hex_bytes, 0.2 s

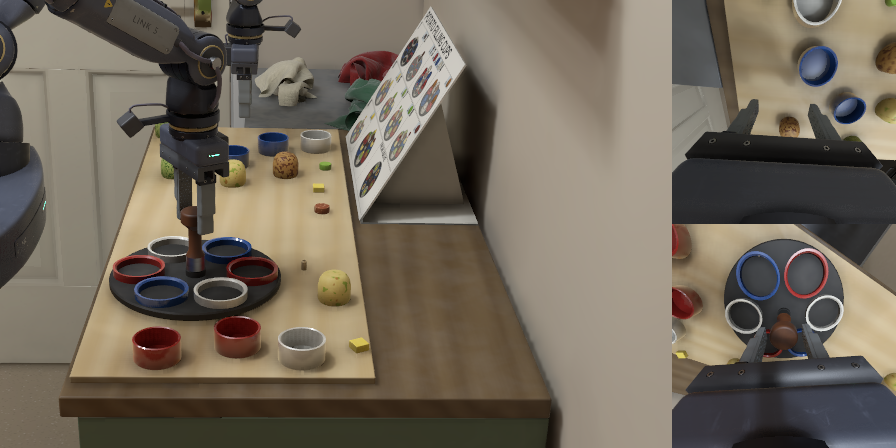R -173 576 1354, 0 100 0, -56 0 83, 50. L -150 597 1949, 0 100 0, 4 0 -100, 72. Base. Camera 682, 1 39 92, 100 -3 0

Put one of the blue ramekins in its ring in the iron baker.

7FE8018178008008008A9800800800800800800587800800800
